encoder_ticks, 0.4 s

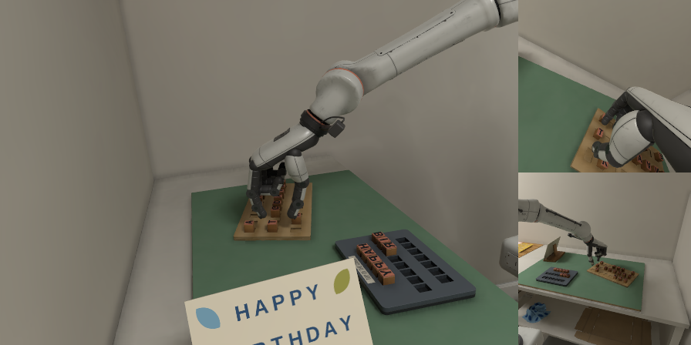R joints 24 14 102 -9 29 -5, 662 -252 74, 4 -2 -100, 90 -43 4, 25, tips 21 34 176, 22 99 179, 9 62 105, -14 58 94, -31 55 84. Torso joints 410. Base. Camera 890 456 431, -25 -91 -34, -95 30 -9
2325,2202,3213,1946,2373,1991,25,21,34,176,22,99,179,9,62,105,-14,58,94,-31,55,84,410,0,0,2048

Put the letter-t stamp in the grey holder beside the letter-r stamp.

2330,2232,3199,1958,2355,1985,16,21,39,176,21,93,178,9,62,105,-14,58,93,-30,55,84,410,0,0,2048
